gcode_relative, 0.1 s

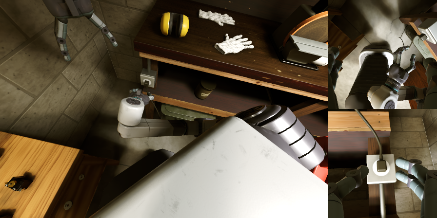R 482 -186 171, 60 -48 -64, 63 77 2, 42, tips 0 -30 145, 12 29 147, -12 29 146. L 562 -57 410, 0 0 -100, 0 -100 0, 126, tips 0 75 145, 12 -74 147, -12 -74 147. Camera 167 -43 657, 33 -34 -88, -55 -83 12

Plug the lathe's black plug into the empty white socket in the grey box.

T1 G91 G1 X-2.3 Y2.5 Z0.6 A0.0 B0.0 C0.0 S41.8
